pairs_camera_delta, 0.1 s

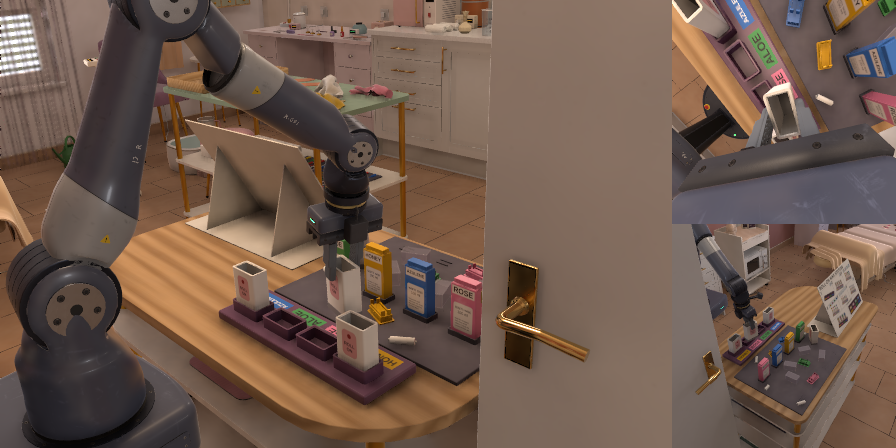R 11 72 1111, -3 85 53, 88 -23 42, 33. Base. Camera 647, -5 -92 -38

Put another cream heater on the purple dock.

position x=-26 y=+15 z=-4 rotation rx=-0.4 ry=-8.3 rz=-3.1 grip=-33 | base forward=+0 left=+0 turn_left=+0.0
